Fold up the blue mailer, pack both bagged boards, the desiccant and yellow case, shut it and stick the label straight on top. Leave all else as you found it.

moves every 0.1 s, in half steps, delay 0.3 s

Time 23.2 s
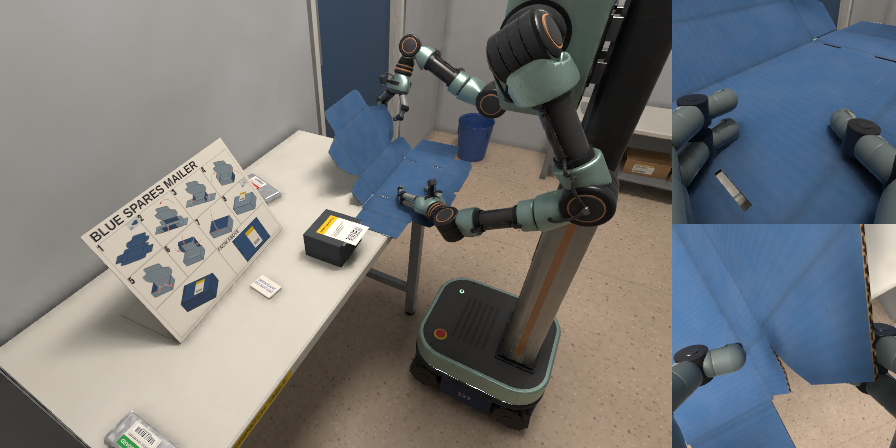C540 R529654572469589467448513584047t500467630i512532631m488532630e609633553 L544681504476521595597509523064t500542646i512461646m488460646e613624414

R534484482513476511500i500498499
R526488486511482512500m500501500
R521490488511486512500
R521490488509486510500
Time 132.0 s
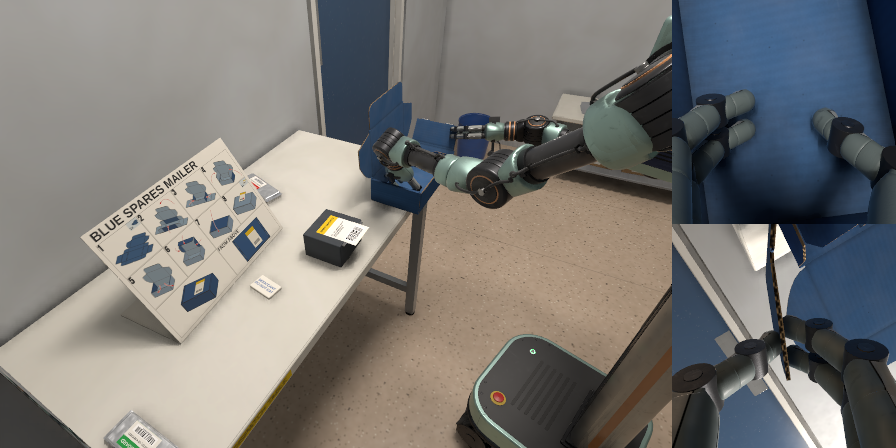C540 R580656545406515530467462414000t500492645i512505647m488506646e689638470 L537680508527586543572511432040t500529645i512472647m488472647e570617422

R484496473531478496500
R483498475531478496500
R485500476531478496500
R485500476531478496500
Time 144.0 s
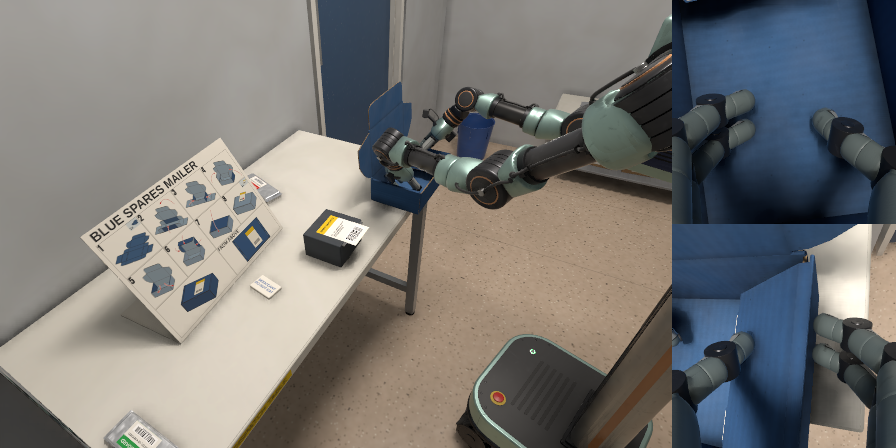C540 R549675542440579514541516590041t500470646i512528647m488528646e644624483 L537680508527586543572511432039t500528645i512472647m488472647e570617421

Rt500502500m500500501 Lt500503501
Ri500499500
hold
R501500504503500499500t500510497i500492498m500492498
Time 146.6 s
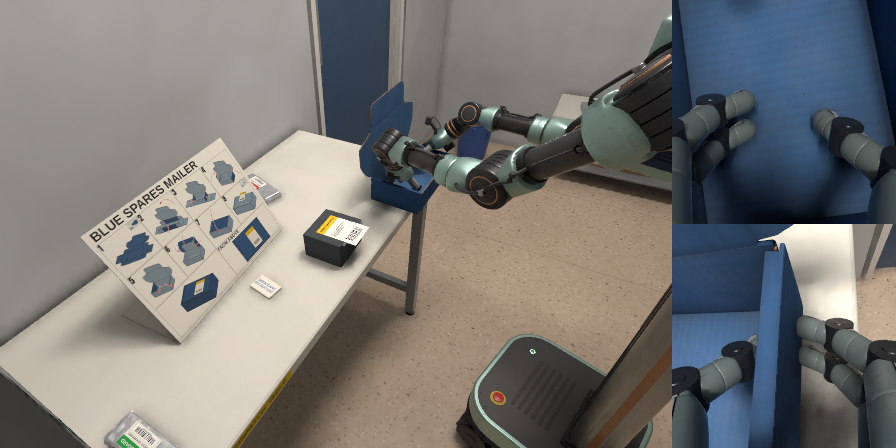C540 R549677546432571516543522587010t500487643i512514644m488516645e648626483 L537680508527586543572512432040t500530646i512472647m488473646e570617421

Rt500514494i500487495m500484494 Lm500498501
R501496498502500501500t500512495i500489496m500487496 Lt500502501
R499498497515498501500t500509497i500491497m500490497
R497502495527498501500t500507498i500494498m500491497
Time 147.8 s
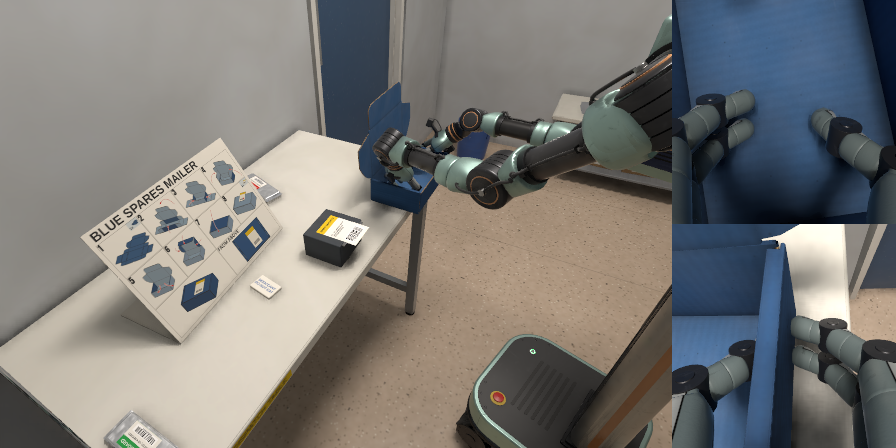C540 R549679546430567525542510590006t500489644i512511645m488512645e648627479 L537680508527586543572511432038t500527645i512472647m488472647e570617421

Ri500496499m500497499
Rt500503499i500497499 Lt500505502
Rt500501500i500499500m500499500
R501508496t500499500i500501500m500501500
R501506496t500498500i500502500m500502500 Lt500505502
R501502496t500496500i500503500m500503500 Lt500506502
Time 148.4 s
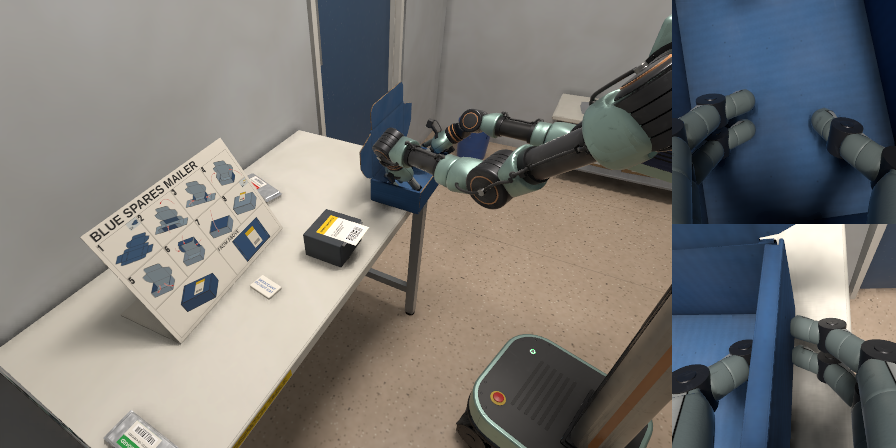C540 R549679546430567525542510590007t500488645i512512645m488512645e648627479 L537680508527586543572511432039t500528645i512472647m488472646e570617422

R501500496500500500500t500496500i500504500m500504500
R501498498t500490501i500509501m500509501
hold
Rt500493501
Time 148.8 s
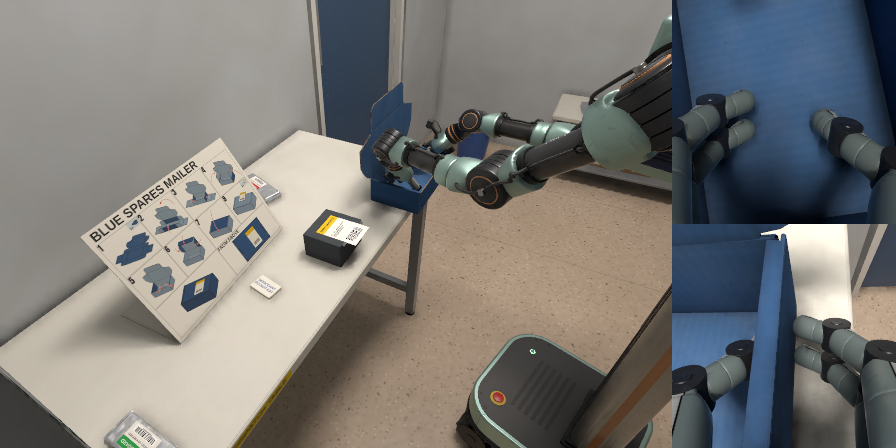C540 R549679546431568525542511590015t500484645i512516645m488516645e648627479 L537680508527586543572511432039t500529645i512472647m488472646e570617422

R500498500
Rt500498500i500502500
hold
hold
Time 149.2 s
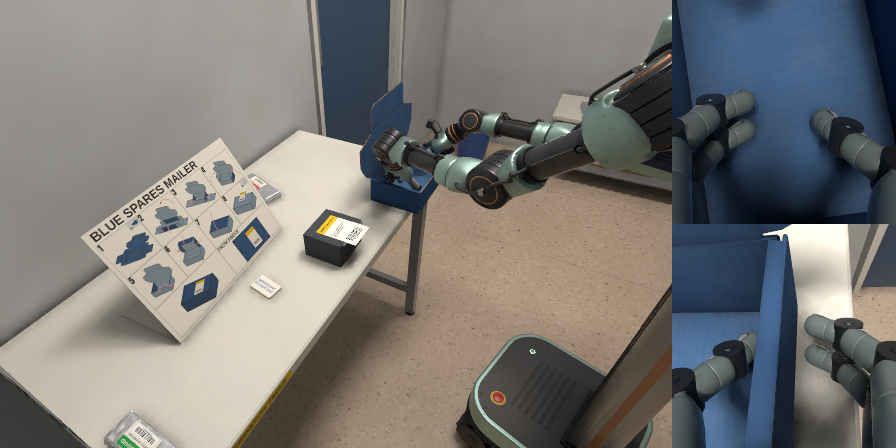C540 R549679546431568525542511590031t500475646i512523646m488523646e648627479 L537680508527586543572511432039t500529645i512472647m488472646e570617421

R518462491497494503500
R531426483490490505500
R532424481485492493500
R525438483484496480500
R517452487484500471500
R513458487483500469500
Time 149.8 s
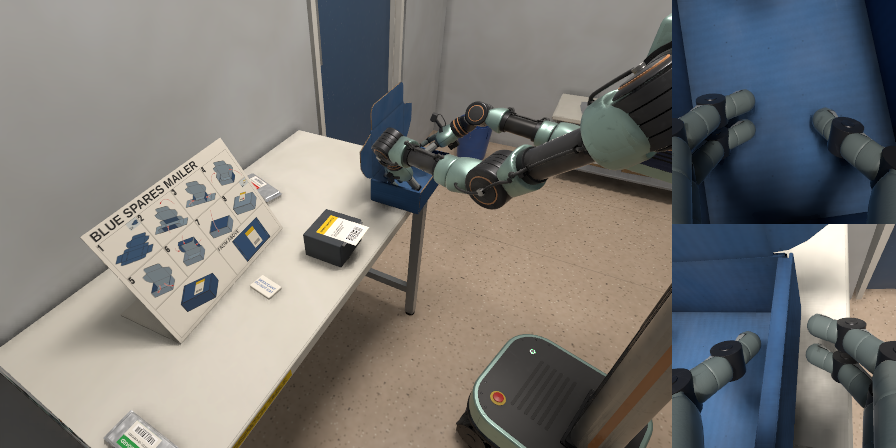C540 R554667543430569517538516591031t500475646i512524646m488523646e652630478 L537680508527586543572511432039t500528645i512472647m488472646e570617421

R510464482482498473500
R508474477481496476500
R499496477486496485500
R493518478
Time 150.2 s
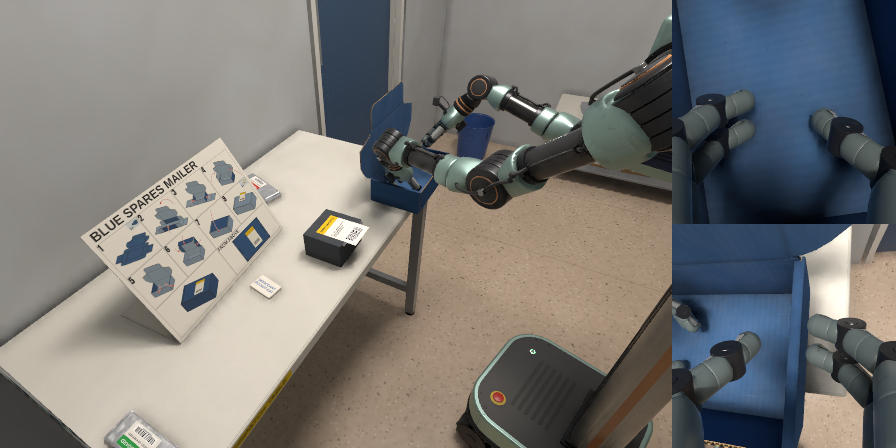C540 R557659540444582509541518589031t500475646i512524646m488523646e646625481 L537680508527586543572511432039t500529645i512472647m488472646e570617422

R492524487
R497518495
R501520498m500503501
R503524499m500504502
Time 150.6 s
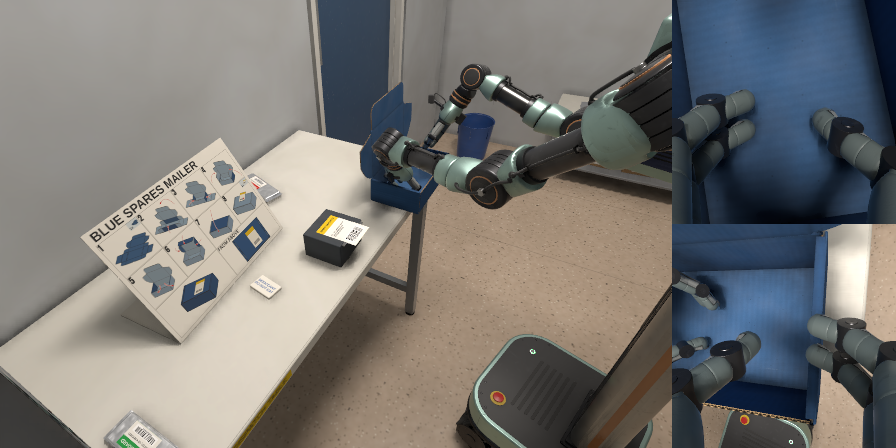C540 R557660535451587501541522589031t500475646i512524646m488522646e643623481 L537680508527586543572511432039t500529645i512472647m488472646e570617421

R501524498m500506503
Rm500508504
Rm500510504
R501518496m500512505
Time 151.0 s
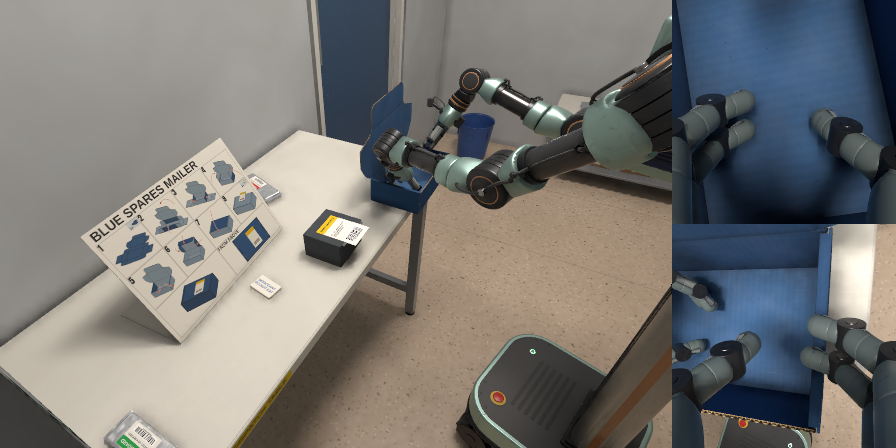C540 R557661535451587502541521589029t500475646i512524646m488518644e643623481 L537680508527586543572512432039t500528645i512472647m488472646e570617422

R503516497498500499500m500513505 L502510494t500507501
R506502502499500502500m500514505 L502482494
R511492510503500505500m500515505 L501446492
R519506524509502510500m500515505 L499410489499498502500t500499500
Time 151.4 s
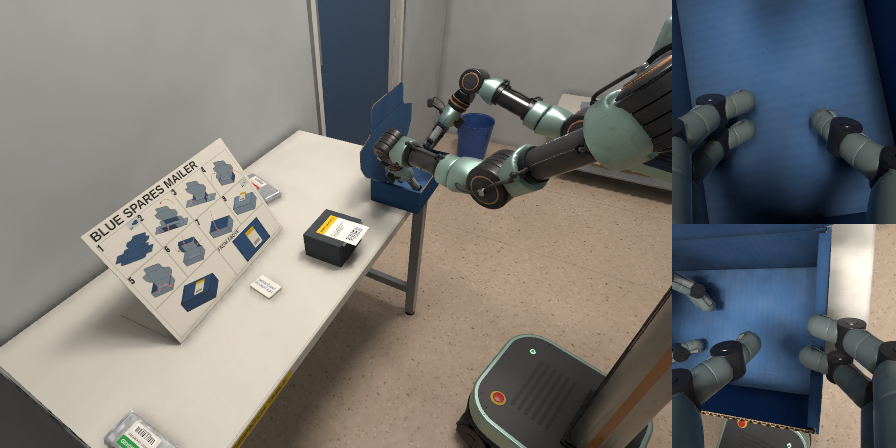C540 R557661535451587502541521589029t500475646i512524646m488518644e643623481 L537680508527586543572512432039t500528645i512472647m488472646e570617421

R525532527513502513500m500511502 L502398482t500496499
R521556518m500511502 L505400461500498500500t500496499
R513574506 L503416442
R507568498m500517504 L502436425t500499500
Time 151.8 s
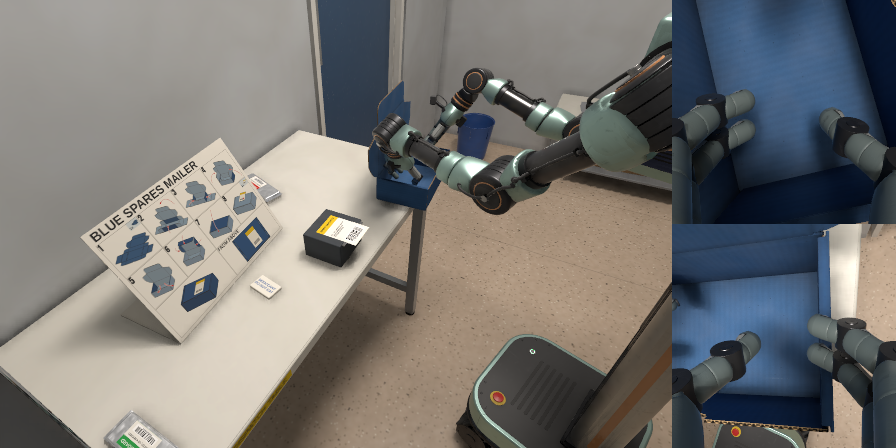C540 R559661540445583509540517590030t500475646i512524646m488521646e647626480 L537664505525587543573512432043t500532646i512472647m488472646e573620420

R507558498m500524506 L502454418
Rm500526506 L501478448
R503542499493500502500m500518503
Rm500495498 L503498499
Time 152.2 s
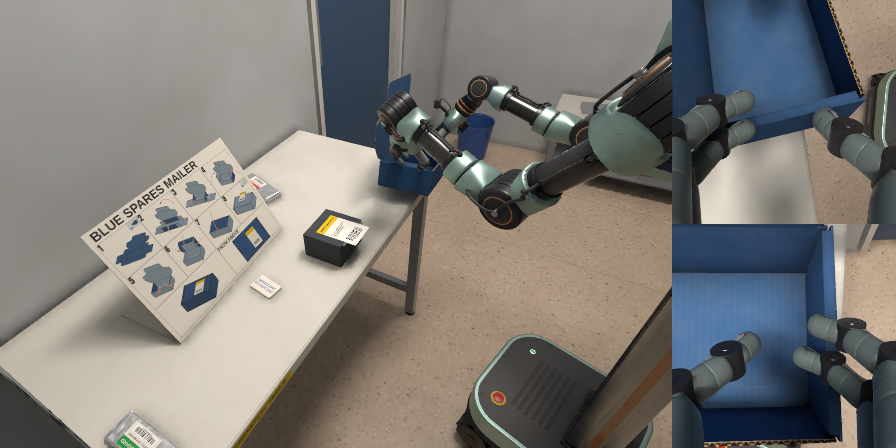C540 R561669540447584510541515590035t500475645i512524646m488530649e649627481 L538647488525587544573513433040t500529645i512472647m488472646e574626411

Rm500492497
Rm500490497 L504496495
Rm500493498
Rt500501500m500497499 Lt500501500i500499500m500499500
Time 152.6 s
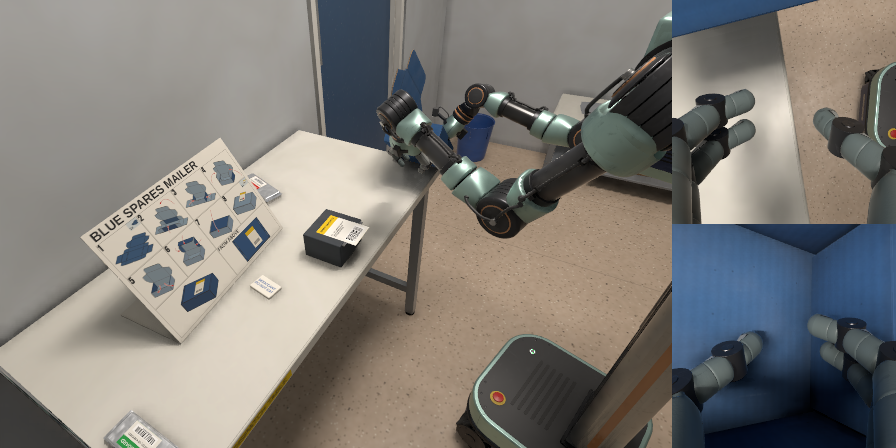C540 R560671540446583509541517590034t500475645i512524646m488528647e650628480 L538647488525587543573512433040t500529645i512472647m488472646e574627409

Rt500505500i500496500m500495500 L491504490496490499500t500509500i500490500m500490500
L477508475488476498500t500518500i500482500m500482500
Rt500505500i500496500 L470510464484468497500t500517500i500483500m500483500
Rt500505500i500496500m500496500 L469508462484468497500m500489500
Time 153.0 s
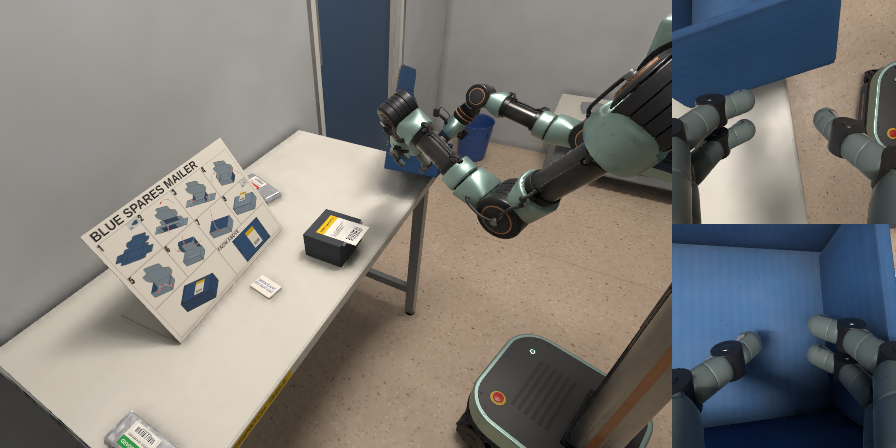C540 R560671541445583509541517590027t500478645i512522646m488522646e650628480 L536648486524588542577509437050t500535646i512467647m488467646e574627409

Rt500505500i500496500m500496500 L467508461484466497500
Rt500505500i500496500m500496500 L466508463486466497500
Rt500505500i500496500m500496500 L467508461485464499500
Rt500505500i500496500m500496500 L467506461485464499500
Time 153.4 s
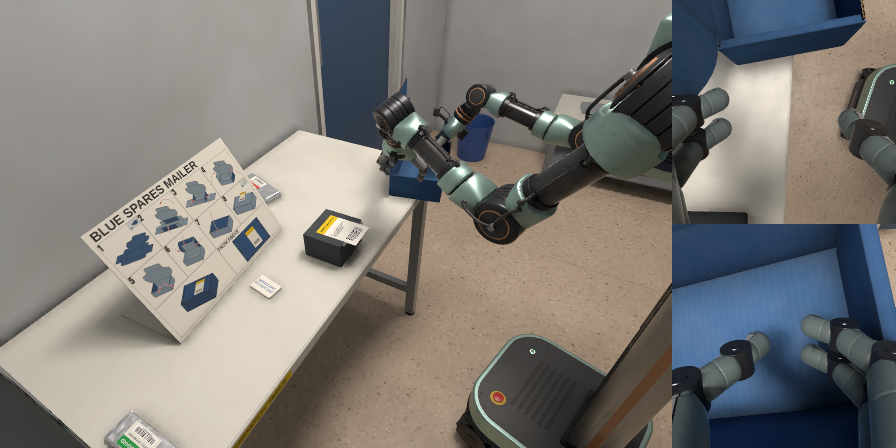C540 R560671540445583509541517590016t500484645i512518646m488517646e650628480 L528650478516592536590501457078t500548645i512453647m488453646e571627405

R494498504t500505500i500496500m500496500 L469504462485466499500
R480498514t500505500i500496500m500496500 L469502462487464500500
R472498520t500505500i500496500m500495500 L469502462489464501500
R471498522500502500500t500504500i500496500m500495500 L469502460489464501500
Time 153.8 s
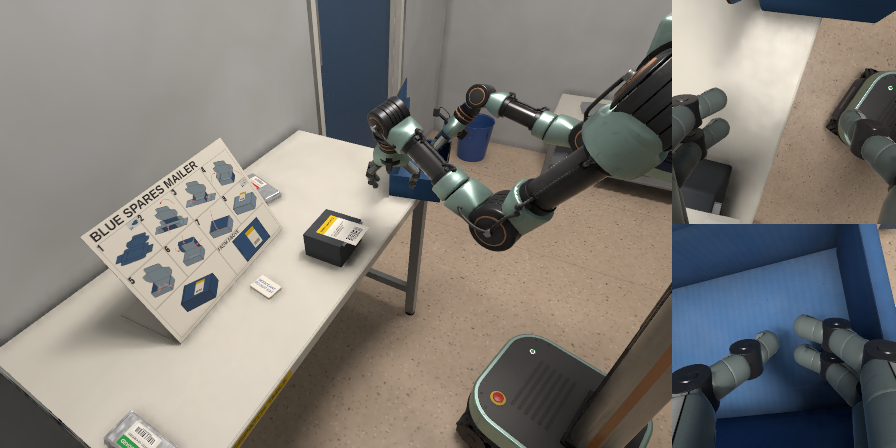C540 R560671541445583509541517590007t500489645i512514646m488513646e650627481 L522652471509595530598497480078t500548645i512453647m488453646e567628401

R472498520i500496500m500495500 L469500460489464501500
R472496520i500496500m500495500 L471498461489464501500
R472496520i500496500 L472498459489464502500
R473498523500502500500t500501500i500499500m500499500 L474496459490464503500
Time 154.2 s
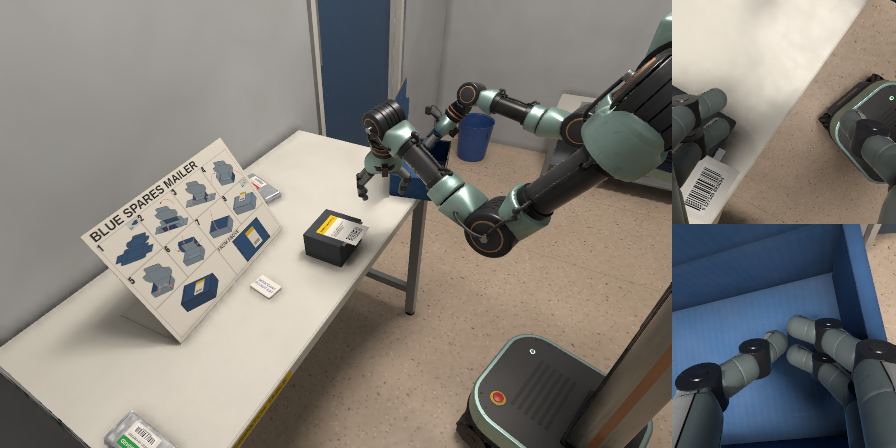C540 R552671546445583509541517589000t500495645i512509646m488507647e644622486 L513652461500597523599497511078t500548645i512453647m488453646e564628396

R480498516t500508497i500495498m500495498 L481496470495474503500
Rt500516491i500489494m500488494 L492498487497488501500
Rt500521487i500484492m500483491
Rt500514492i500489495m500488494
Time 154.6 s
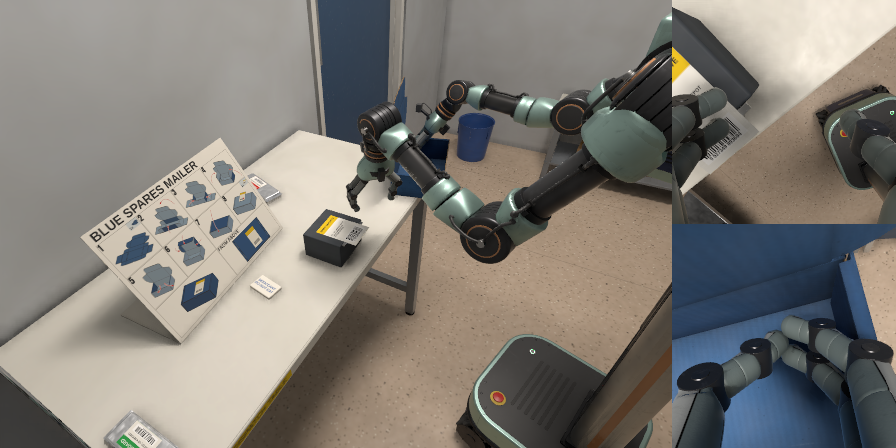C540 R547671550446583509542517589000t500496645i512506646m488505647e639615492 L508652454495598517595499532078t500548645i512453647m488453646e561627392

Rt500508496i500494498m500493497
Rt500501499i500500501m500499499
Rt500498500i500502500m500501500
Ri500501500
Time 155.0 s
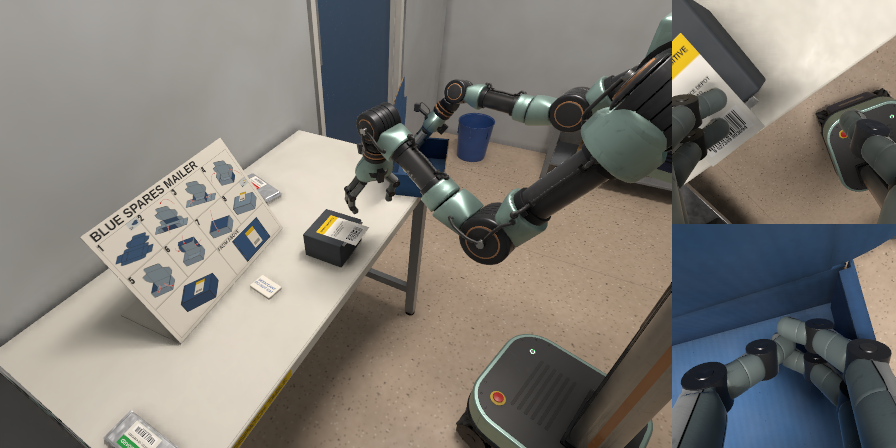C540 R547671550446583509542517589000t500499644i512504645m488504646e639615492 L508652454494598517594500533078t500548645i512453647m488453646e561627392

hold
hold
R510492482i500501500
R517484468t500492501i500507501m500507501
R521474469t500480502i500517501m500516501
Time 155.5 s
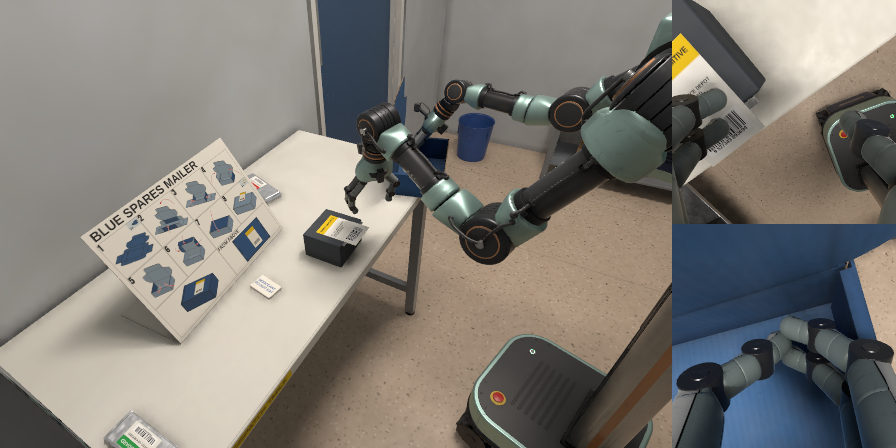C540 R547671550446583509542517589000t500496644i512506646m488505646e639615492 L507652454494598517594500533078t500548645i512453647m488453646e561627392

R520462479t500474501i500522501m500522501
R518452489t500480500i500518500m500520500
R520446498500498500500
R525454513500492500500t500497500m500505500
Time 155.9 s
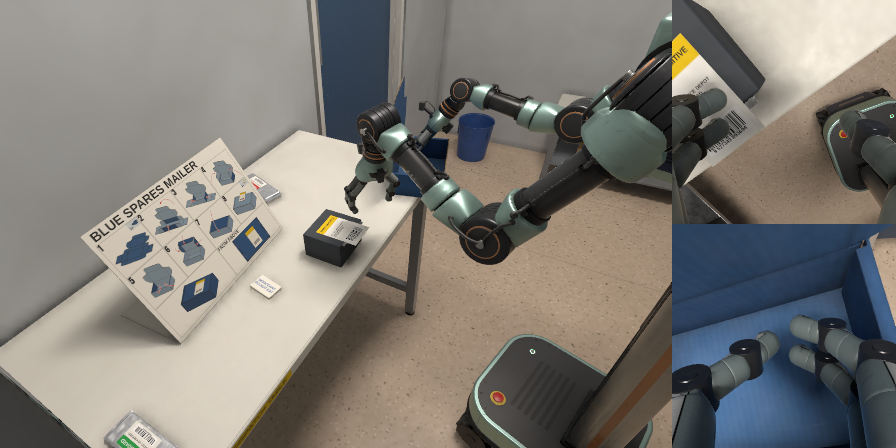C540 R551664544445583510542517589030t500475646i512523647m488522647e642621486 L508652454495598517594500533078t500548645i512453647m488453646e561627392

R529466527500484500500
R533480541500478500500
R535496548500472500500
R533500551499470502500
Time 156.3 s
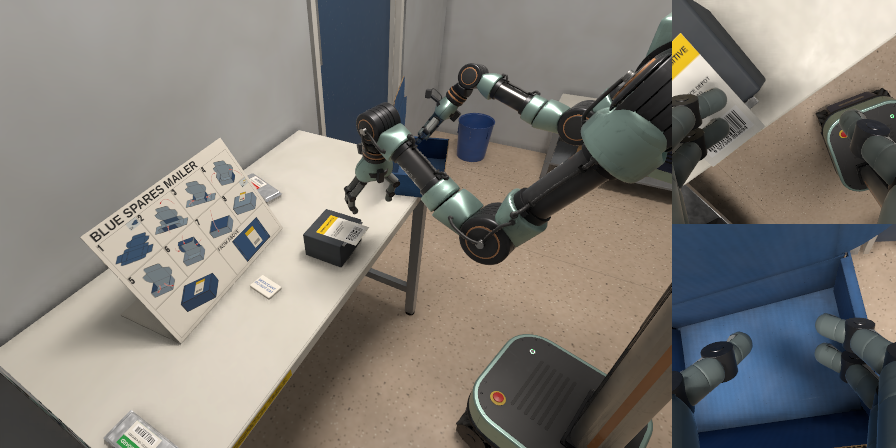C540 R556656548445583505535517592044t500469645i512530646m488530647e644621489 L507652454495598517594500533078t500548645i512453647m488453646e561627392

R533500547497474501500
R522498529500484500500
hold
hold
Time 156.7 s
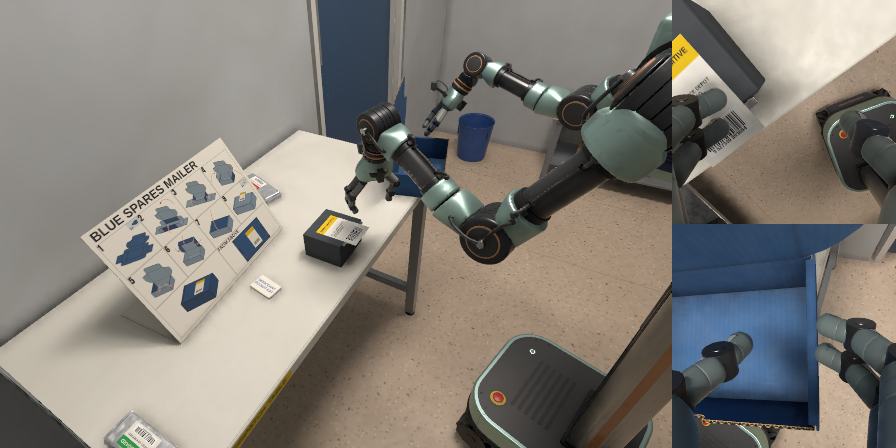C540 R562656557445583495517518597043t500469645i512530646m488530647e648616502 L508652454494598517594500533078t500548645i512453647m488453646e561627392

R501498496500500500500
hold
R502502501t500504500i500496500m500495500
R502518501t500505500i500495500m500494500
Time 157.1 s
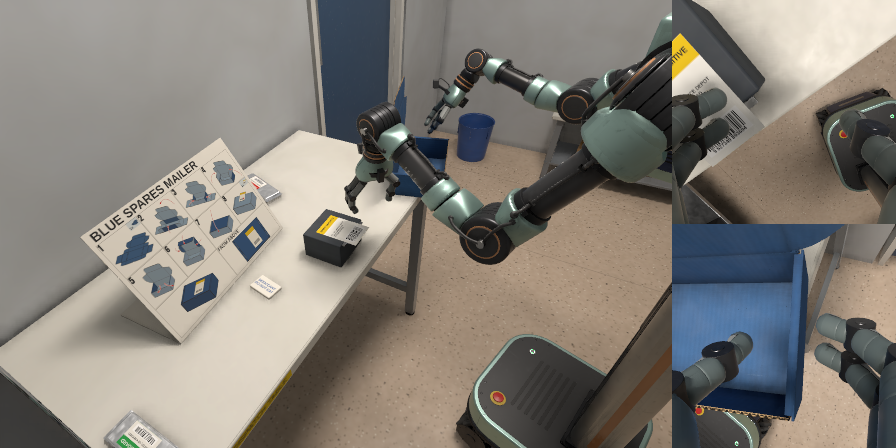C540 R563656558445583493515517597043t500469645i512530646m488530647e649615503 L508652454494598517594500533078t500548645i512453647m488453646e561627392

R503534499t500505500m500494500
R501542496t500505500i500495500m500494500
R501544496t500505500i500495500m500494500
R503542499t500505500m500494500
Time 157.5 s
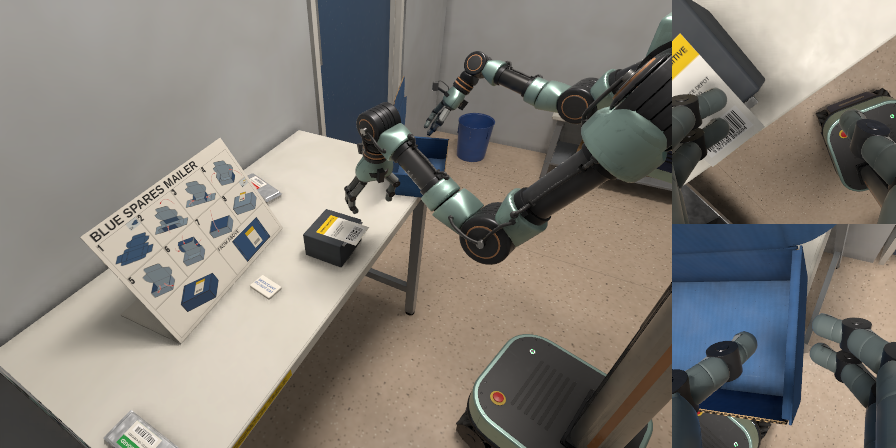C540 R563660559445583493515518597034t500474645i512526646m488524647e649615503 L508652454494598517594500533078t500548645i512453647m488453646e561627392

R503540499t500505500i500496500m500494499
R503524499t500505500i500496500m500494499
Rt500505500i500496500m500495500
Rt500505500i500496500m500496500
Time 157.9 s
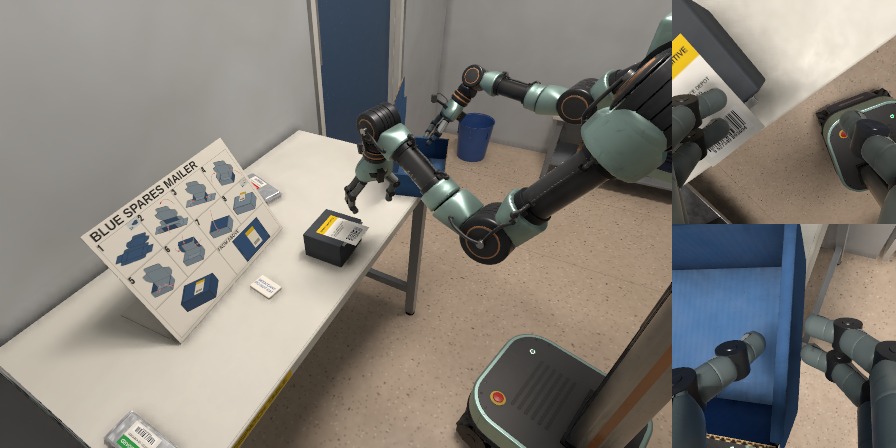C540 R563670559445583493515518597022t500480645i512521646m488518647e648615503 L508652454494598517594500533078t500548645i512453647m488453646e561627392

R503498497t500505500i500496500m500496500
Rt500505500i500496500m500495500
Rt500505500i500496500m500499500
Rt500499500i500495500
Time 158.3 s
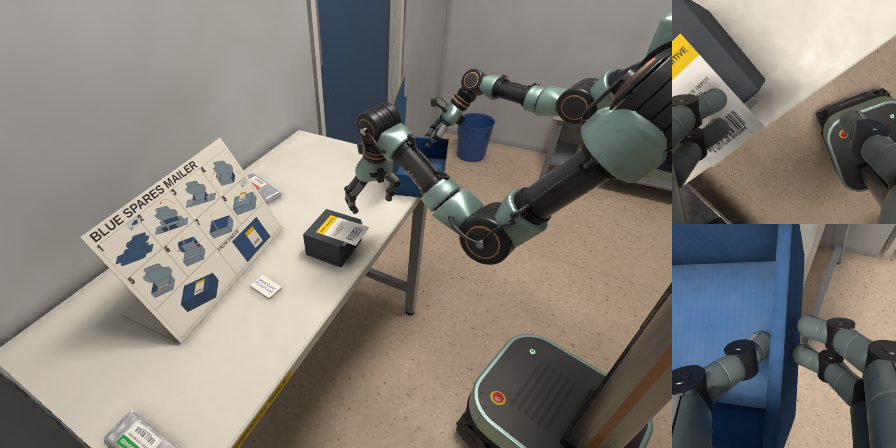C540 R563671559445583493515517597011t500486645i512516646m488513647e648615503 L508652454494598517594500533078t500548645i512453647m488453646e561627392

Ri500495500m500500499
Rt500502499i500500499m500498499
Rt500513495i500495497m500491497
R499498497t500522490i500488495m500485494
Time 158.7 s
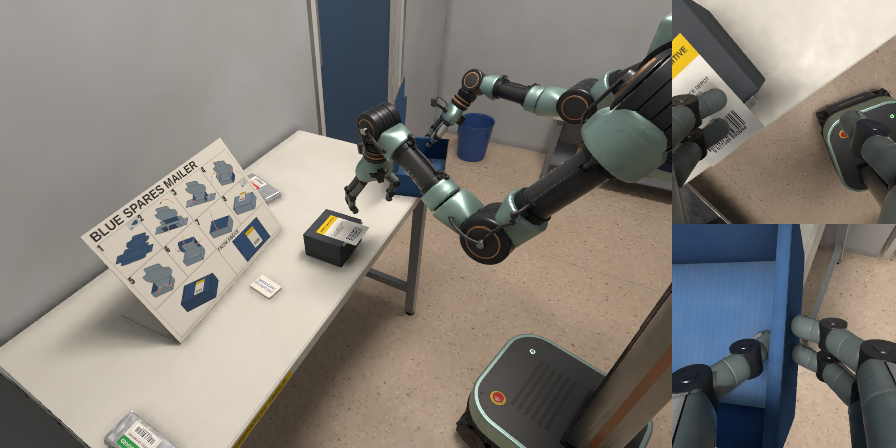C540 R563671558445583493515517597009t500486646i512512647m488512647e648615503 L508652454494598517594500533078t500548645i512453647m488453646e561627392

R488496492500506500500t500526486i500482492m500480491
R477496486500514500500
R472498482500516500500t500523487
R474496483500516500500
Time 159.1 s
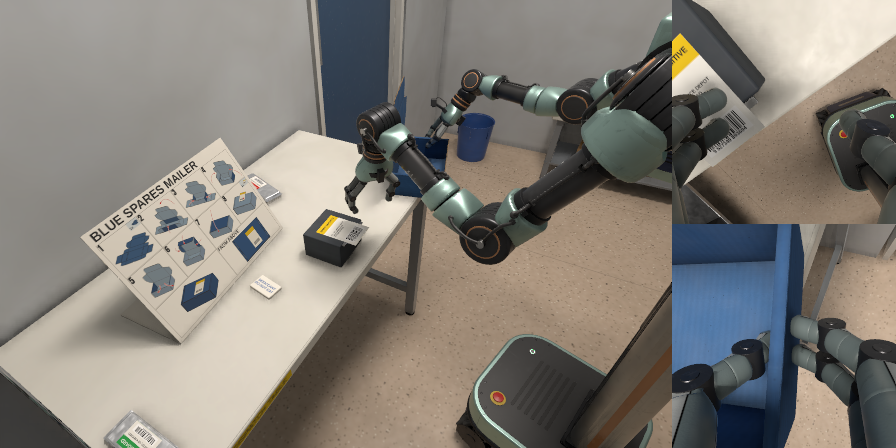C540 R562671558445583494516517597004t500490645i512511646m488511646e648615502 L508652454494598517594500533078t500548645i512453647m488453646e561627392

R472496482500516500500
R472498484500516500500
R474498483499514502500
R474496483499514502500
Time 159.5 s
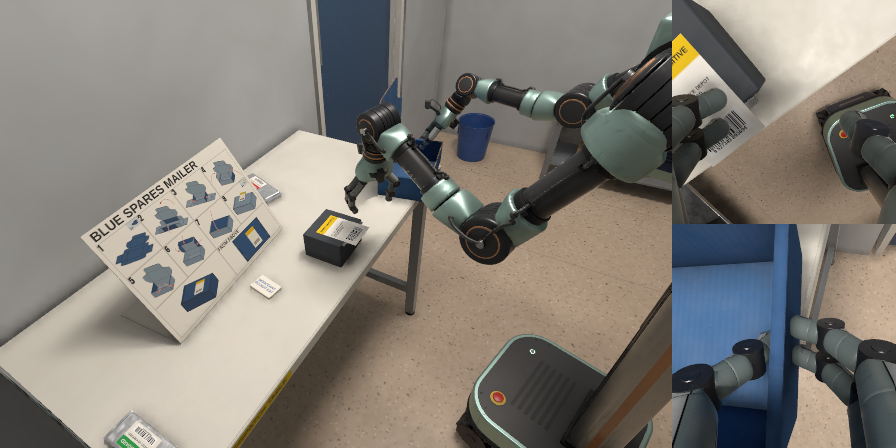C540 R555671554445583502530517594004t500490645i512511646m488511646e644616497 L507652454494598517594500533078t500548645i512453647m488453646e561627392

R475496481500514500500
R474498483500514500500m500479490
R485498489
hold
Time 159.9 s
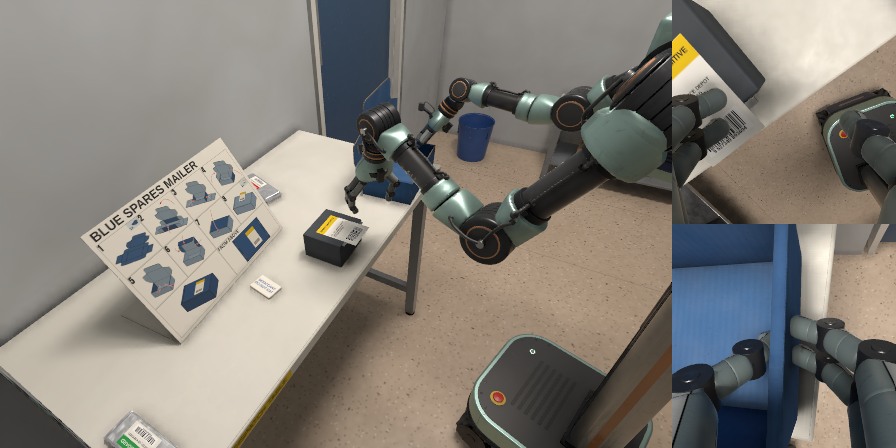C540 R548671551445583508540517590004t500490645i512511646m488511646e640616493 L507652454494598517594500533078t500548645i512453647m488453646e561627392

hold
hold
hold
hold
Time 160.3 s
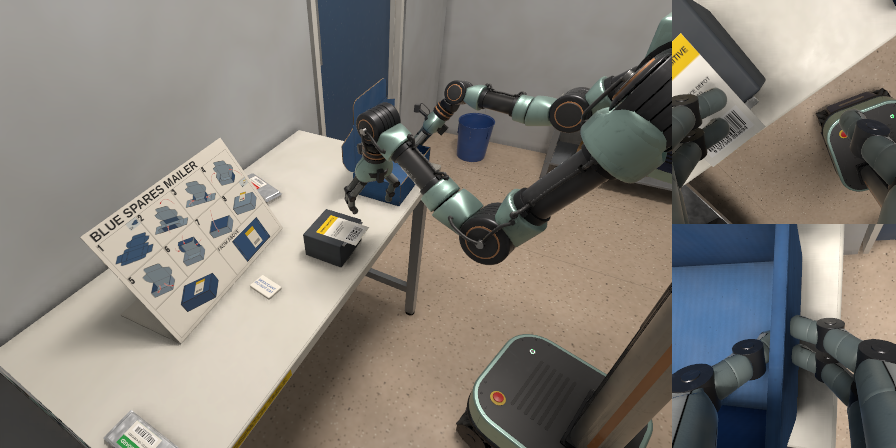C540 R547671550446583509542517589004t500490645i512511646m488511646e639615492 L507652454494598517594500533078t500548645i512453647m488453646e561627392

R504496499
hold
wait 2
Rt500512495i500492497m500489496
Rt500501500i500499500m500499500
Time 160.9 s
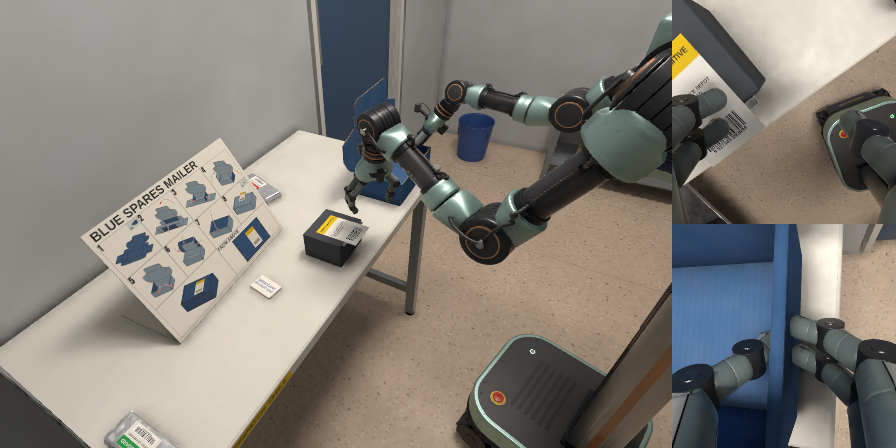C540 R547671550446583509542517589006t500489646i512511646m488512647e639616492 L507652454494598517594500533078t500548645i512453647m488453646e561627392

Rt500499500i500501500m500501500
Rt500498500i500503500m500503500
Rt500497499i500504499m500503499
Rt500492499i500508500m500508500
Rt500483500i500516501m500515500
Rt500477500i500523501m500522500
Rt500474500i500526500m500525500
